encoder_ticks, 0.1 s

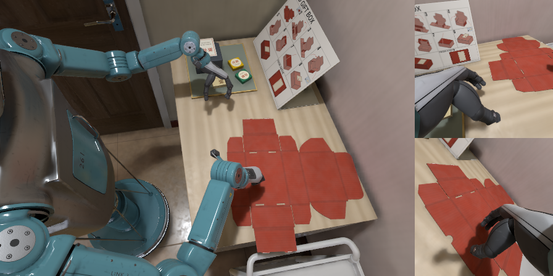R joints 62 34 -69 89 36 -72 57, 562 -177 886, -11 0 -99, 99 -5 -11, 52, tips 15 13 124, 21 80 126, 4 80 126. L joints 44 19 -18 76 49 -77 23, 586 167 929, -21 -52 -83, -98 7 21, 73, tips 15 -3 125, 21 -91 126, 4 -91 125. Torso joints 346. Base. Camera 360 -361 1704, 15 42 -89, 95 -32 1
2749,2430,1261,3063,2463,1223,2701,52,15,13,124,21,80,126,4,80,126,2552,2269,1845,2913,2606,1173,2315,73,15,-3,125,21,-91,126,4,-91,125,346,0,0,2048

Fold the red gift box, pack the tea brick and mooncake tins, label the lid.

2798,2344,1275,2857,2512,1279,2590,52,15,14,124,21,80,126,4,81,126,2599,2265,1793,2859,2532,1193,2286,73,15,-3,125,21,-91,126,4,-91,125,346,0,0,2048
